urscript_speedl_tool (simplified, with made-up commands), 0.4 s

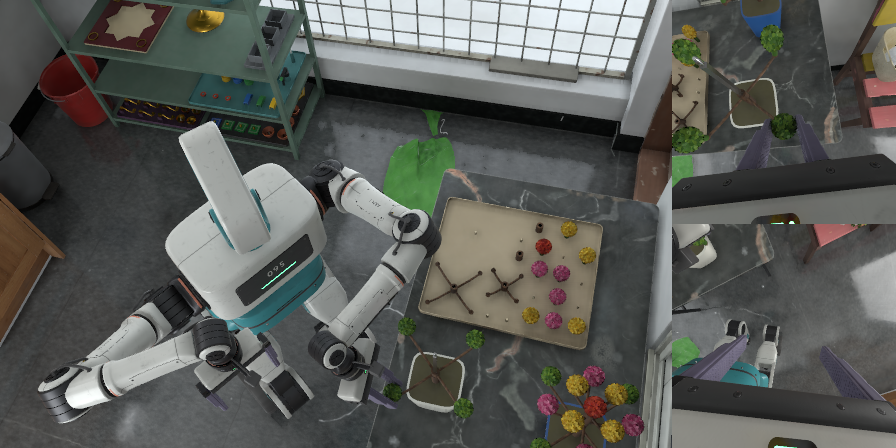R -372 1342 425, 0 100 0, -77 0 -64, 128. L -75 1478 428, 44 89 -10, -26 2 -97, 40. Base. Camera 1671, -12 85 51, 99 14 0

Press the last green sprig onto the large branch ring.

right: speedl(in_tool([0.000, 0.000, 0.000, 0.00, 0.00, 0.00]), a=5)
right: rq_move(0)
left: speedl(in_tool([0.014, -0.005, -0.020, -0.11, -0.10, -0.05]), a=5)
left: rq_move(195)
set_base([0.000, 0.000, 0.000])
